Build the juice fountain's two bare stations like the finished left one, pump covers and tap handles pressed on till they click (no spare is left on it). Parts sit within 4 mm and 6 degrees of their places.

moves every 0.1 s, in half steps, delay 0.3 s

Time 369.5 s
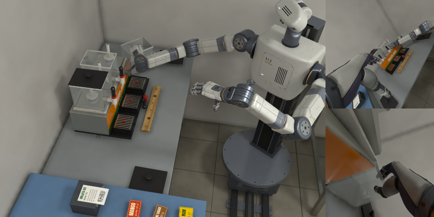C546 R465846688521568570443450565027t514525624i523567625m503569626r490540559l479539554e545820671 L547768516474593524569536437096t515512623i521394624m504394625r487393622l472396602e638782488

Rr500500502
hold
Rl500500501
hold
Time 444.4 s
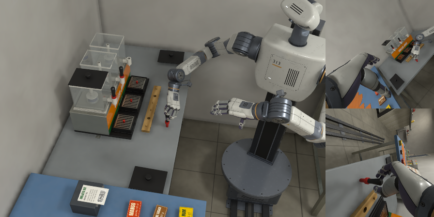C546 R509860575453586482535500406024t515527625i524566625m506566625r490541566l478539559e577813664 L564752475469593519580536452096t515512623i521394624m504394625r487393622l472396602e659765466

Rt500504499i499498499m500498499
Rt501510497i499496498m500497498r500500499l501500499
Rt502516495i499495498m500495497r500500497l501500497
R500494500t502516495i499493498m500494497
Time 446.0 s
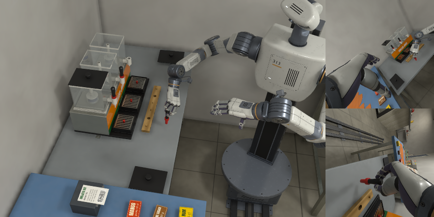C546 R509853575453586482535500406015t515532624i524562625m507562625r490541558l479540553e575811665 L564752475469593519580536452096t515512623i521394624m504394625r487393622l472396602e659765466

R494462507
R488454517500504500500
R479456530499506498500
R464458550499510498500
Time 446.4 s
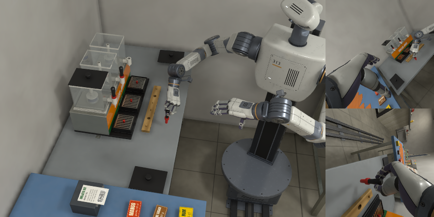C546 R509851576453586483534500406015t515532624i524562625m507562625r490542556l478541551e575811665 L564752475469593519580536452096t515512623i521394624m504394625r487393622l472396602e659765466

R452456567499514498500
R443452580501516497500
R441448585501518497500
R439446586502518499500
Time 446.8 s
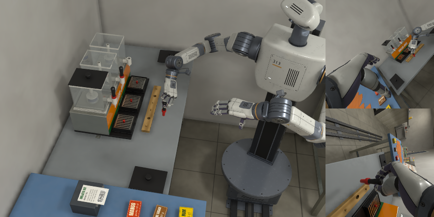C546 R504842583453587485530499404015t515532624i524562625m507562625r490542556l478541551e575808667 L564752475469593519580536452096t515512623i521394624m504394625r487393622l472396602e659765466

R439446586500518500500e491496500
R437446587502518499500e485504492
R439448586501518497500
R437448587501518497500
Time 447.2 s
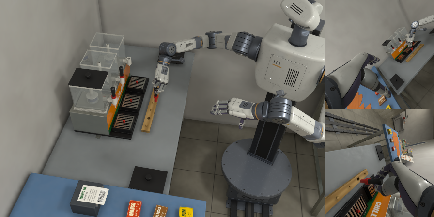C546 R492832600452587490518499402015t515532624i524562625m507562625r490542556l478541551e575804670 L564752476469593519580536452096t515512623i521394624m504394625r487393622l472396602e659766466

R439448586501518497500
R440448584502518499500
R440448584502518499500
R439448586502518499500e457474494
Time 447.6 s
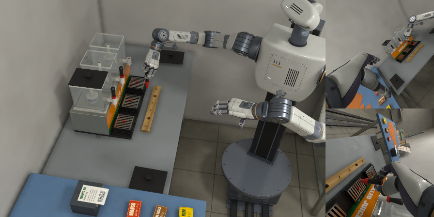C546 R480821618453588496506499400015t515532624i524562625m507562625r490542556l478541551e571803669 L564752475469593519580536452096t515512623i521394624m504394625r487393622l472396602e659765466

R439446586500518500500e449476486
R439446586500518500500
R440448584502516499500
R448456573502516499500
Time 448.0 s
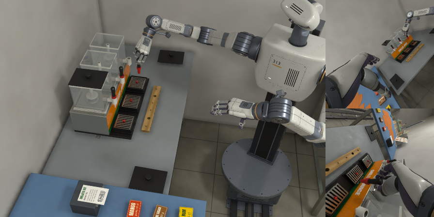C546 R468811635454589502494499400015t515532624i524562625m507562625r490542556l478541551e564797669 L564752475469593519580536452096t515512623i521394624m504394625r487393622l472396602e659766466

R458466557502512499500
R473486537502508499500e473488484
R485502520502504499500e482504484
R493510508
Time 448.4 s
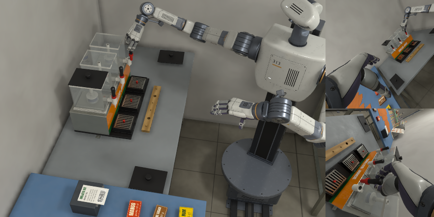C546 R457802651455589506483498401015t515532624i524562625m507562625r490542556l478541551e554790666 L564752476469593519580536452096t515512623i521394624m504394625r487393622l472396602e659765466

R496510502
R500506500
hold
hold
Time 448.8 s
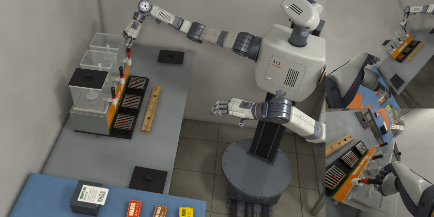C546 R454802655456590508481499402015t515532624i524562625m507562625r490542556l478541551e550789664 L564752475469593519580536452096t515512623i521394624m504394625r487393622l472396602e659766466

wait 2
R499506503
R497512504
R497516504
R498514501
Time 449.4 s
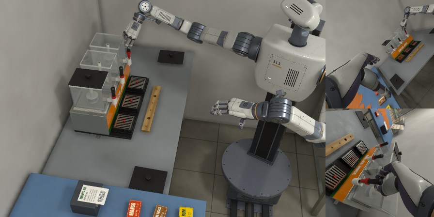C546 R455802655456589508481499402015t515532624i524562625m507562625r490542556l478541551e550789664 L564752475469593519580536452096t515512623i521394624m504394625r487393622l472396602e658766466

R500510500
hold
R500502500
hold
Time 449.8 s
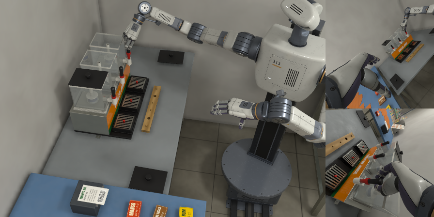C546 R454805655456589508481499402015t515532624i524562625m507562625r490542556l478541551e550790664 L564752476469593519580536452096t515512623i521394624m504394625r487393622l472396602e658766466

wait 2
R500510500
R502518499
R500524500
R500522500
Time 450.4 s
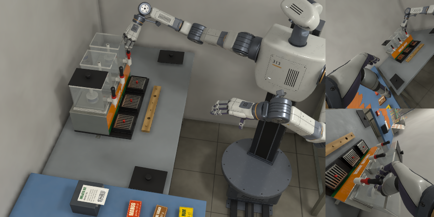C546 R454806655456589508481499402015t515532624i524562625m507562625r490542556l478541551e550790664 L564752476469593519580536452096t515512623i521394624m504394625r487393622l472396602e658766466

R500522500
R500520500
R500512500
R500506500
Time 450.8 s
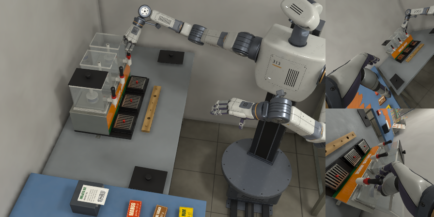C546 R454810655456589508481499402015t515532624i524562625m507562625r490542556l478541551e551792663 L564752476469593519580536452096t515512623i521394624m504394625r487393622l472396602e658766466

hold
R500502500
hold
hold
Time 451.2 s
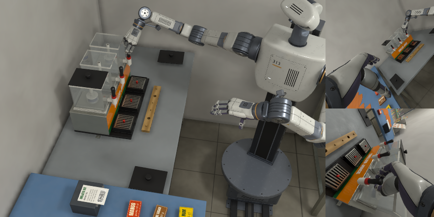C546 R454813655456589508481499402015t515532624i524562625m507562625r490542556l478541551e552793663 L564752476469593519580536452096t515512623i521394624m504394625r487393622l472396602e658766466

hold
Rt500507498i500496499m499497499
Rt499500500i500499500m500499500
Rt500498500i500502500m500502500
R500498500t500496500i500505500m501504500
R500482500t501490500i500511500m500511500r500499502l500499502
R502464499t501488500i500511500m500512500r501497503l501498503
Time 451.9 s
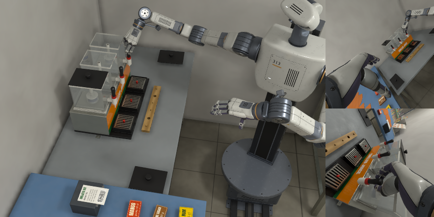C546 R454813655456589508481499402017t515530625i524562626m507562625r490542556l478541551e552793663 L564752475469593519580536452096t515512623i521394624m504394625r487393622l472396602e658766466

R508460498t500492500m499509500r500499506l500499505
R518468496
R539480495r500500504l500500502
R559484490500502500500r500500502l501500502
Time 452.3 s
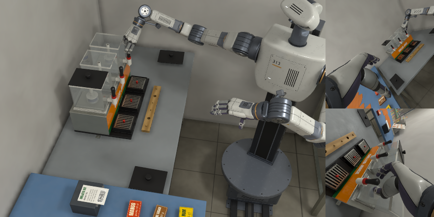C546 R454808655456589508481499402038t515520625i524573626m507573625r490540559l478539553e551792663 L564752476469593519580536452096t515512623i521394624m504394625r487393622l472396602e658766466

R567490482m500499500r500500502e553530519
R561494474497504499500r500500502
R546502463496508497500r500500502l500500502
R532512450496512497500r500500502
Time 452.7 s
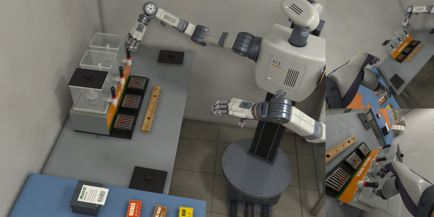C546 R463804654456589509480500402041t515519625i524575626m506575625r490540563l478539557e556795665 L564752476469593519580536452096t515512623i521394624m504394625r487393622l472396602e658766466

R518522430496516495500
R513532414493522494500
R508536401491526495500
R509540392491528495500
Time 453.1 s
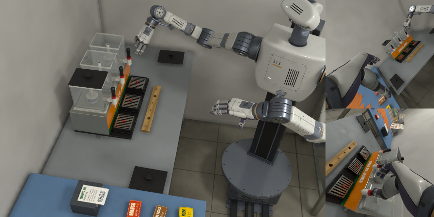C546 R472805645457590510474498403041t515519625i524575626m506574625r490540566l478539559e564800667 L564752476469593519580536452096t515512623i521394624m504394625r487393622l472396602e659765466

R509540387491530495500
R510542389490530494500
R509540392491528495500
R508540390491528495500
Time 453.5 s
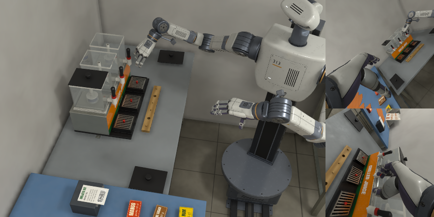C546 R473812625463592512457495410041t515519625i524575626m506574625r490540566l478539559e566807664 L564752476469593519580536452096t515512623i521394624m504394625r487393622l472396602e659765466

R508540390491528495500
R508540390490530494500i500499500
R508542390490530494500
R508540390491530495500
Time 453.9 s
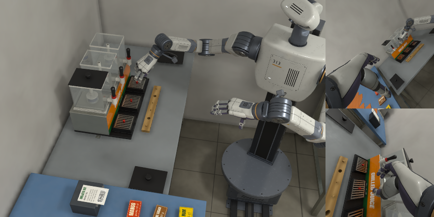C546 R475821604469594514440492421041t515519625i524575626m506574625r490540566l478539559e564811660 L564752476469593519580536452096t515512623i521394624m504394625r487393622l472396602e659765466

R509540392493530494500
R508540390491530495500
R509542392490530494500
R510544389490530494500
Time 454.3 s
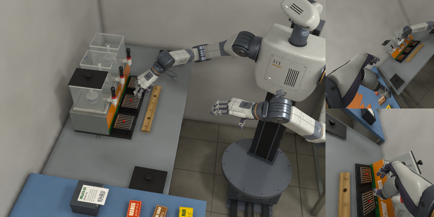C546 R477829582475596514425490435040t515519625i524574626m506574625r490540566l478539559e557814651 L564752476469593519580536452096t515512623i521394624m504394625r487393622l472396602e659765466

R509544392492528493500
R509542392493528494500
R509542392491528495500
R510542389491530495500
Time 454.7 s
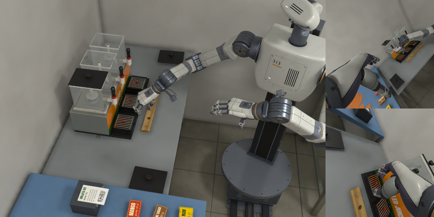C546 R479837560482598513412491453040t515519625i524574626m506574625r490540566l478539559e548819636 L564752476469593519580536452096t515512623i521394624m504394625r487393622l472396602e659765466

R508540390491530495500
R510540389491528495500
R510540391491528495500
R509542394493528494500
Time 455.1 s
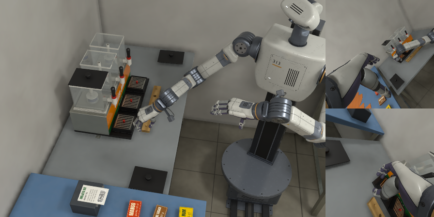C546 R481845538489599511404492471040t515519625i524574626m506574625r490540566l478539559e546825614 L564752476469593519580536452096t515512623i521394624m504394625r487393622l472396602e659765466

R509542392493528494500
R509542392491528495500
R509540394491530495500
R509540396491528495500
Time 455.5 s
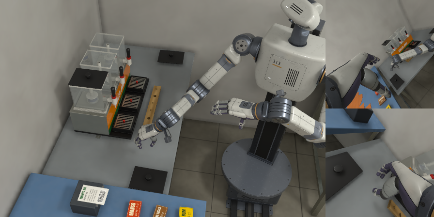C546 R482853516494600507401495491040t515519625i524574626m506574625r490540566l478539559e549828589 L564752476469593519580536452096t515512623i521394624m504394625r487393622l472396602e659765466

R506534411494524496500
R507528430495518498500
R504516458496512497500
R502508481497506499500
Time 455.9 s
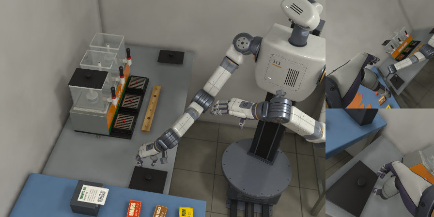C546 R484861495499600502401499511040t515519625i524574626m506574625r490540566l478539559e552822566 L564752475469593519580536452096t515512623i521394624m504394625r487393622l472396602e659765466

hold
hold
hold
hold
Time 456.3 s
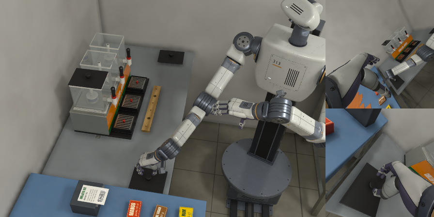C546 R485864487500600500402500518040t515519625i524574626m506574625r490540566l478539559e554815554 L564752475469593519580536452096t515512623i521394624m504394625r487393622l472396602e659765466

hold
R504518498500502500500
R507538497
R507552497500502500500
R504550498
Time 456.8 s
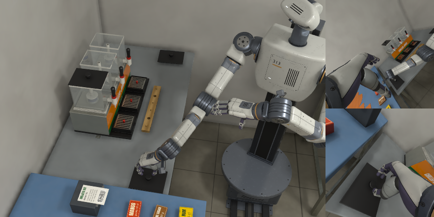C546 R485864487500600500402500518040t515519625i524574626m506574625r490540566l478539559e554815554 L564752475469593519580536452096t515512623i521394624m504394625r487393622l472396602e659765466

R500536500
R500518500
R500506500
R500502500
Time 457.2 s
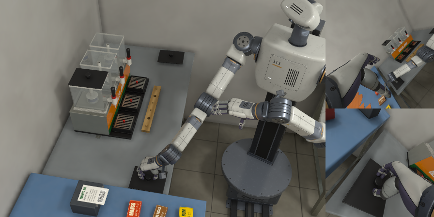C546 R486874487500600500402500519040t515519625i524574626m506574625r490540566l478539559e555815553 L564752475469593519580536452096t515512623i521394624m504394625r487393622l472396602e659765466

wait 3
Rt500506500i500494500m500495500
hold
Ri500494500m500495500
Rt500505500i499494500m500495500
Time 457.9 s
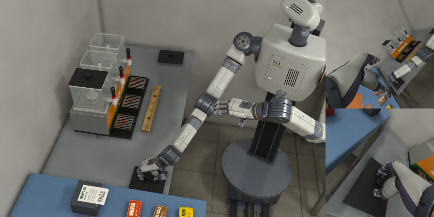C546 R486875487500600500402500519040t515519625i524574626m506574625r490540566l478539559e555814552 L564752475469593519580536452096t515512623i521394624m504394625r487393622l472396602e659765466

Rt500505500i500494500m500495500
Rt500505500i500494500m500495500
Rt500505500i500499500m500495500
Rt500500499m500498500
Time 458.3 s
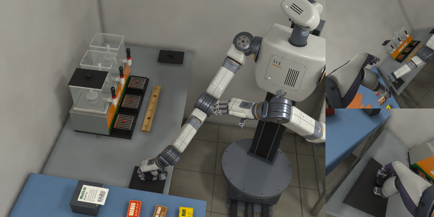C546 R486875487500600500402500519028t515525625i524567626m506568625r490540566l478539559e555814552 L564752476469593519580536452096t515512623i521394624m504394625r487393622l472396602e659765466

Rt500505499i499496499m500499499
Rt501509497i499492498m500497498r500500497l501500498
R500492500t501510498i499493498
R500478500t501510498r500500497l501501497
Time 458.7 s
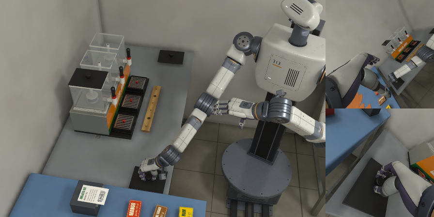C546 R486875487500600500402500519022t515527625i524565626m506564626r490540566l478539559e555814552 L564752476469593519580536452096t515512623i521394624m504394625r487393622l472396602e659765466

R500466500r500500497
R500462500r500500497l501500498
R500470500r500500497l500500498
hold
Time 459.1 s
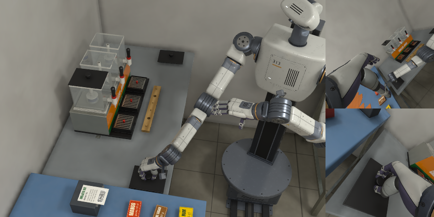C546 R486873487500600500402500519020t515529624i524563626m506564625r490540563l479540557e555815553 L564752475469593519580536452096t515512623i521394624m504394625r487393622l472396602e659765466

Rr500500497l500500498
hold
Rr500501497l500501498
R500494500
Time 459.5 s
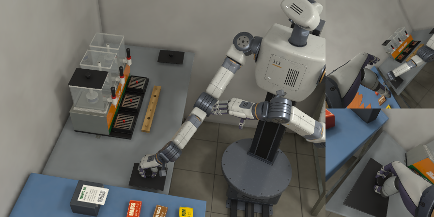C546 R486868487500600500402500519020t515529624i524563626m506564625r490540560l479540554e555815554 L564752475469593519580536452096t515512623i521394624m504394625r487393622l472396602e659765466

R500474500
R498450501r499501499l500501499
R497422508e484498512
R495404518
R491402533r500502499
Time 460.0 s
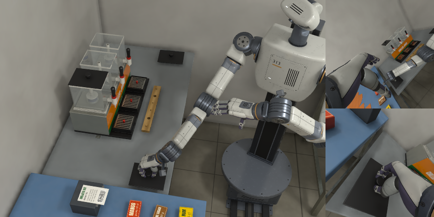C546 R486867487500600500402500519020t515529624i524563626m506564625r490541557l478541552e555815554 L564752475469593519580536452096t515512623i521394624m504394625r487393622l472396602e659765466

R487410548
R482422566
R479432581
R473438592
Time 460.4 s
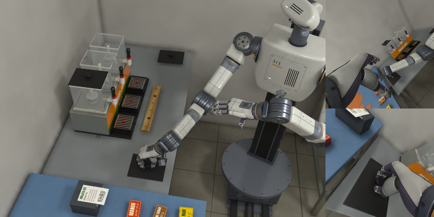C546 R485850490500600500402500519020t515529624i524563626m506564625r490542556l478542551e551815557 L564752475469593519580536452096t515512623i521394624m504394625r487393622l472396602e659765466

R471444598
R472444600500500500500
R473444601
R473444601e468498568
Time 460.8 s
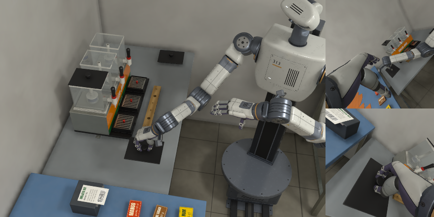C546 R481836505500600500402500519020t515529624i524563626m506564625r490543556l478542551e547818567 L564752475469593519580536452096t515512623i521394624m504394625r487393622l472396602e659765466

R472444600499500498500
R472444600
R472444600
R472446600500500500500
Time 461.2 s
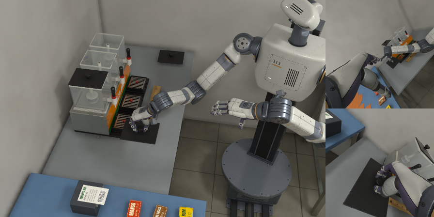C546 R476825525500600499402500519020t515529624i524563626m506564625r490543556l478542551e541819580 L564752475469593519580536452096t515512623i521394624m504394625r487393622l472396602e659766466

R472444600
R472444600
R472444600500500500500
R474446599
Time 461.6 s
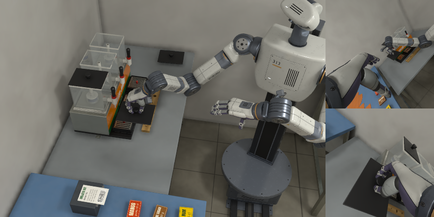C546 R470814545500600499402501519020t515529624i524563626m506564625r490543556l478542551e536817591 L564752475469593519580536452096t515512623i521394624m504394625r487393622l472396602e659766466

R472444600
R472444600
R473444601
R472446600498500501500
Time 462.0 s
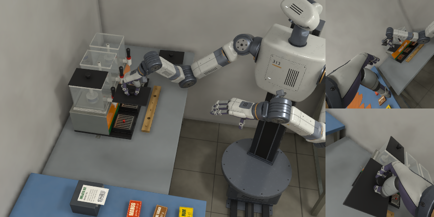C546 R464803565500600498402501519020t515529624i524563626m506564625r490543556l478542551e532812602 L564752475469593519580536452096t515512623i521394624m504394625r487393622l472396602e659766466

R472444600
R472444600
R474444599
R472448595e486452544
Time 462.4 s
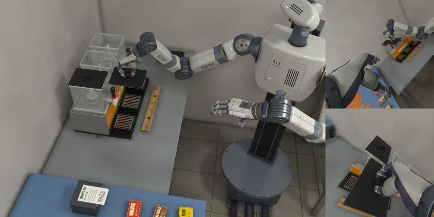C546 R459793585500600498402501519020t515529624i524563626m506564625r490543556l478542551e528806611 L564752476469593519580536452096t515512623i521394624m504394625r487393622l472396602e659766466

R470452587e488452541
R464462574e489454534
R456474561
R440488546
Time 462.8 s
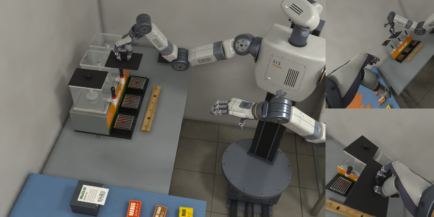C546 R453782604500600497402501519020t515529624i524563626m506564625r490543556l478542551e525797619 L564752475469593519580536452096t515512623i521394624m504394625r487393622l472396602e659766466

R428500534
R410510525
R401516520
R413516517499500503500
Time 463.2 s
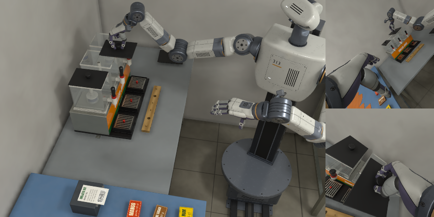C546 R445777617500600497402501519020t515529624i524563626m506564625r490543556l478542551e523788625 L564752476469593519580536452096t515512623i521394624m504394625r487393622l472396602e659766466

R433514512
R444512509
R452512507
R460514504
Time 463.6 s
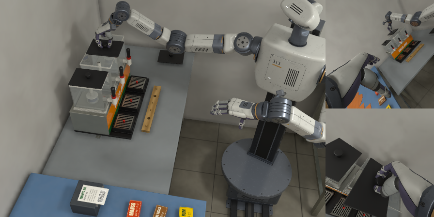C546 R427779622501600497402502519020t515529624i524563626m506564625r490543556l478542551e519775625 L564752475469593519580536452096t515512623i521394624m504394625r487393622l472396602e659765466

R471524500
R484534499
R494532501
R497520499
